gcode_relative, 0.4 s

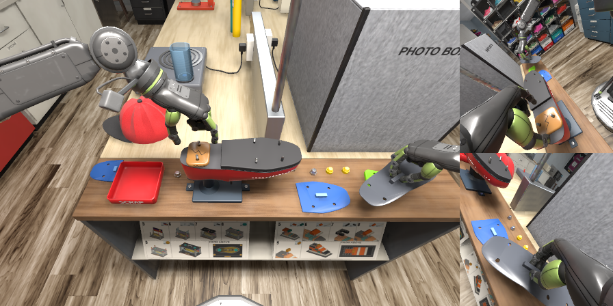R 414 -426 927, 5 2 -100, 87 49 6, 5, tips 15 39 124, 24 59 125, 6 59 125, -10 43 56, -22 42 51. L 444 75 1028, -1 -4 -100, 0 100 -4, 45, tips 15 -6 124, 15 -88 126, 6 -43 74, -10 -40 66, -21 -39 60. Base. Head 0 50. Camera 99 -1 1393, 64 0 -77, 0 -100 0

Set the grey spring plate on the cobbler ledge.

T1 G91 G1 X-6.5 Y-84.7 Z-59.9 A0.0 B0.0 C0.0 S0.0
T2 G91 G1 X0.1 Y-0.4 Z0.0 A0.0 B0.0 C0.0 S45.0
